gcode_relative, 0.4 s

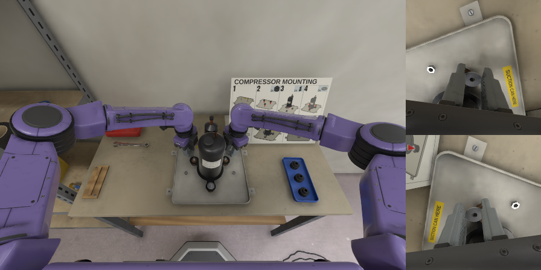R 519 -122 51, -4 6 -100, -86 -50 0, 26. L 518 59 51, -4 -6 -100, 87 -50 0, 26. Base. Head 0 52. Camera 125 0 665, 62 0 -79, 0 -100 0

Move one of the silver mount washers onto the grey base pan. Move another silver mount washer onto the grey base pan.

T1 G91 G1 X13.2 Y-7.7 Z-29.5 A-0.8 B-0.7 C0.0 S23.5
T2 G91 G1 X12.8 Y7.8 Z-29.9 A0.7 B-0.6 C0.0 S22.6
